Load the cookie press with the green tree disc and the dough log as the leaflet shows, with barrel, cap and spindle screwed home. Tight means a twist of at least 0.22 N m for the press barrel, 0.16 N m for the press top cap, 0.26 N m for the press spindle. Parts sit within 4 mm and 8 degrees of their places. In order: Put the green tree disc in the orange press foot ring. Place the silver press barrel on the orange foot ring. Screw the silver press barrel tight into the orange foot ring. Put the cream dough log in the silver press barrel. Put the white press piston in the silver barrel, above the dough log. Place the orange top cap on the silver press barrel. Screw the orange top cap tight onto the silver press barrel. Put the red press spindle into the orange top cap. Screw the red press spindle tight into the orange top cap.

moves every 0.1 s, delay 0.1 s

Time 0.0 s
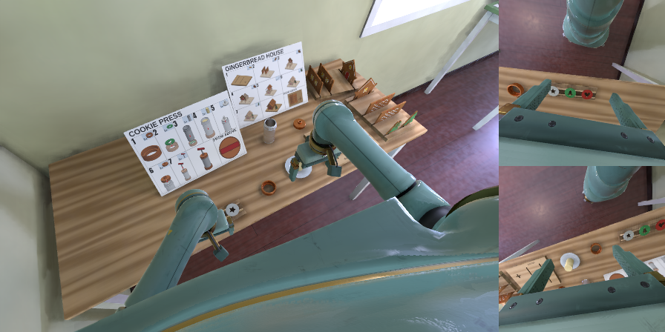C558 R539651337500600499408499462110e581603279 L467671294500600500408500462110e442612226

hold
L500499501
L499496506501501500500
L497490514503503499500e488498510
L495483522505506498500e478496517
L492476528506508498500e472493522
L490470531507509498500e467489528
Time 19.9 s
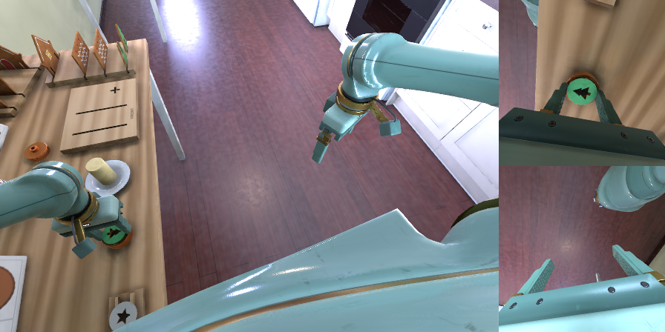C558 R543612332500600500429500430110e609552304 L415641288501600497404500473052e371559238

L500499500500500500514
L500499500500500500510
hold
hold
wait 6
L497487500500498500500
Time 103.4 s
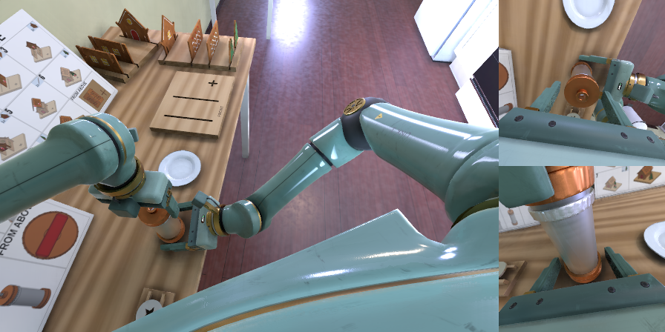C558 R445643291408539498498500600082e547578320 L447615292501600501600499490077e386570253

R510494499 L500486500
R519488500 L501472499500499501500
R526482501501500500500 L501460499500491501500
R530480500 L501452500500483500500
R527483499 L500449500500477499500e494453511
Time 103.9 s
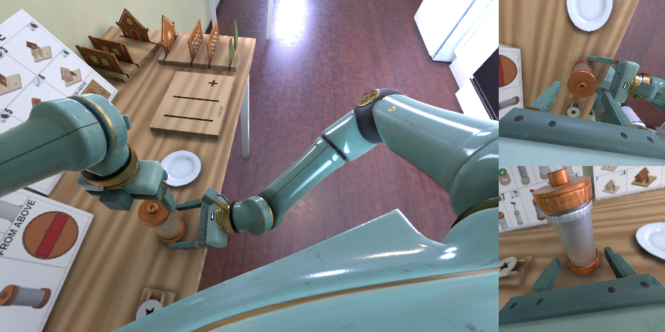C558 R452639291408539498498500600082e554575322 L447604292500600501600500496077e384560258

R520487500 L499448499499474499500e496451508
R510493500 L497449499499472500500e496449504
L493451500499471500500
L482459500499470500500
L469468500499469500500
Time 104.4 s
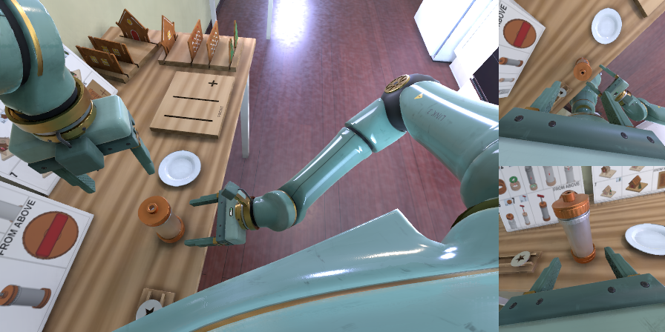C558 R461633291408539498498500600082e562570324 L445577292500600501591500542077e381534260

R500499499 L458481500499470499500
L452492500500472499500
L449498500500474500500
L448499500499475501500
L448499500499475501500
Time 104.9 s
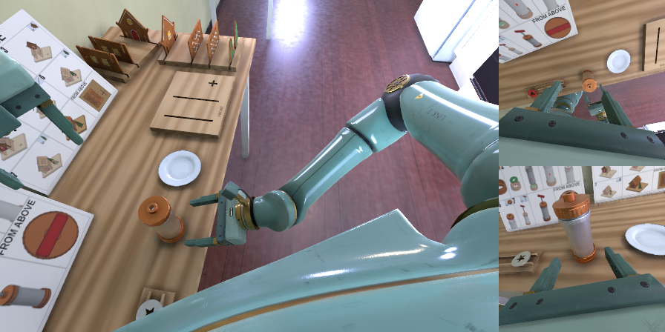C558 R461633291408539498498500600082e562570324 L423568292501600501555499583077e370525243

L447500500500475501500
L447500500500475501500
L448500500500475501500
R500500500 L448500500500475501500
L448500500500475501500
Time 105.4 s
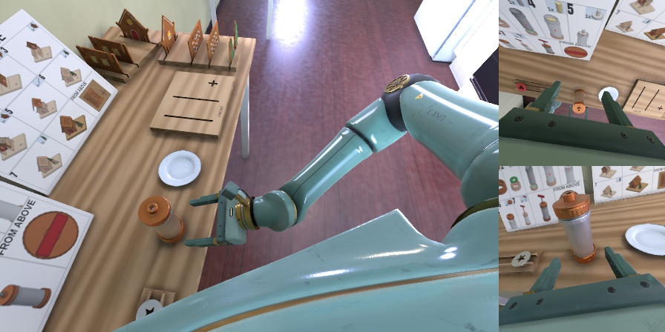C558 R461633291408539498498500600082e562570324 L395568292501600500511500599077e364525227

L448500500500474501500
L448500500500475501500
L447500501500475501500
L447500501500475501500
L448500501500475501500
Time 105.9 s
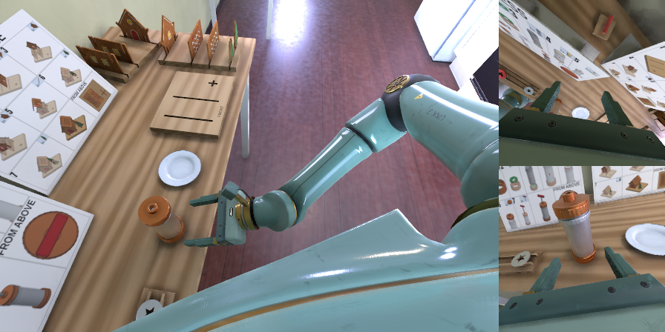C558 R461633291408539498498500600082e562570324 L363568292501600500459500591077e363526220

L449500500500475501500
L449500501500474501500
L449503501500474501500
L455514501500473501500
L463526501500471501500
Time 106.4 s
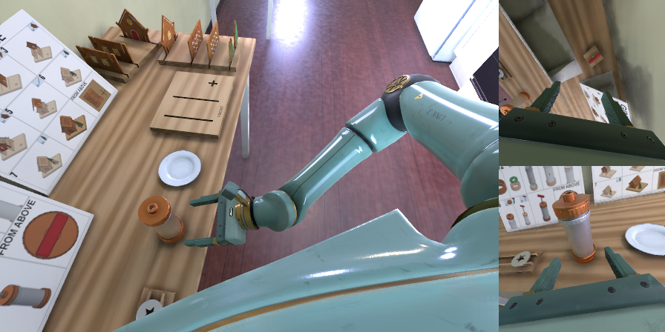C558 R461633291408539498498500600082e562570324 L338569292501600500424501565077e364526225

L476538501500472502500
L488547501500474502500
L495552501500476501500
L499554501500478501500
L501554501500479501500
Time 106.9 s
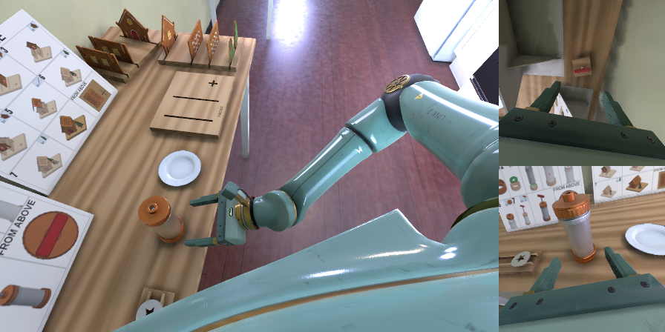C558 R461633291408539498498500600082e562570324 L326593292501600500401501516077e365537231

L502552501501479501500
L502542501501483501500
L502530501500488500500
L502515501500494500500
hold
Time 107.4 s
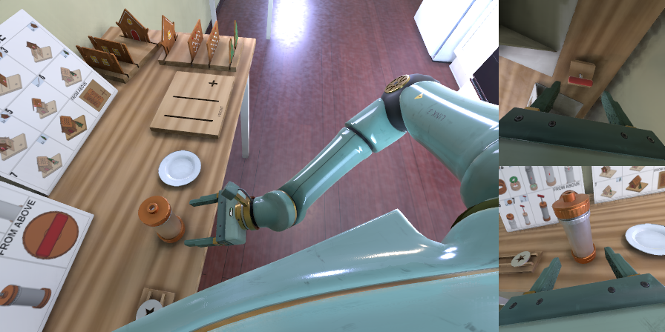C558 R461633291408539498498500600082e562570324 L326615292501600500401500484077e366545233

L501500500
hold
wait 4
R501500500
hold
hold
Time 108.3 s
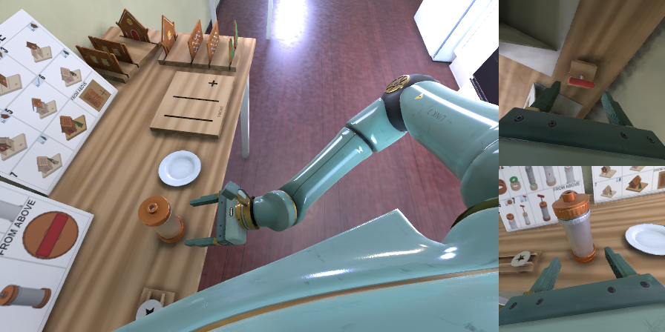C558 R461633291408539498498500600082e562570324 L326615292500600500401500484077e366545233

hold
L500509499
L500519499
L500522499e503507505
L500521499
L500518500
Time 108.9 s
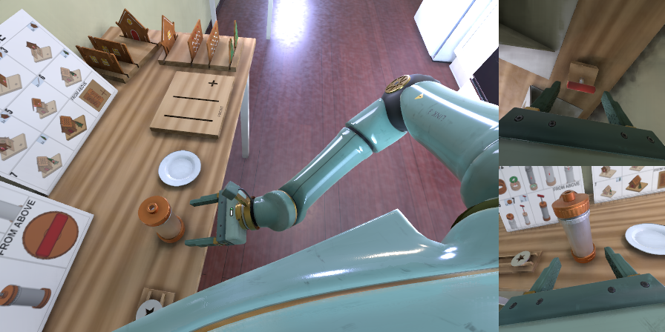C558 R461633291408539498498500600082e563570324 L326623291500600500401500484077e367548235

L501515499
L501509499
hold
hold
L500499500500500500472
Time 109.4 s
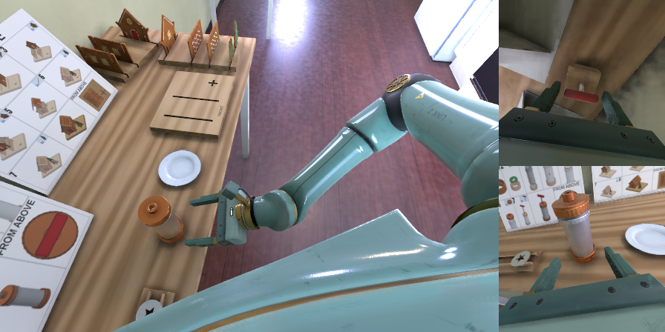C558 R461633291408539498498500600082e563570324 L326628291500600500401500484077e368551237

hold
hold
hold
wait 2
R499488500500500506504 L500487499500500500490
R498474501500499512500e514502496 L500474499
